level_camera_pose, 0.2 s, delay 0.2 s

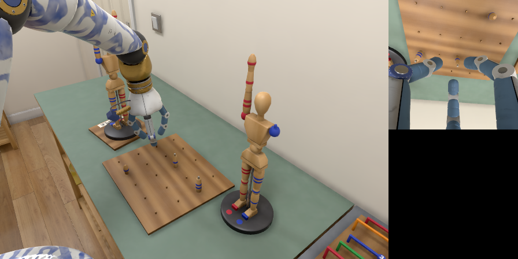R -119 441 621, 9 99 6, -23 -4 97, 37, tips 0 -27 147, 23 13 146, -23 14 146. Base. Camera 624, 0 56 83, 100 1 0
R470610405509599506477496597037t500500500i500500500m500500500 B500500500

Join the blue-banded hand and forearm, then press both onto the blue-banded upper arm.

R454628411507600506477496597038m500500501
